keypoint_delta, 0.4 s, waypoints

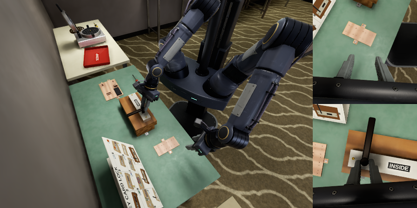R -73 642 526, -27 92 -27, -70 0 72, 16. L 149 632 313, -38 86 33, 65 0 76, 44. Base. Camera 783, -1 76 65, 100 1 0

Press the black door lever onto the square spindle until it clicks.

R500515501489500512511500489 L500500500500500500500500500 B500500500
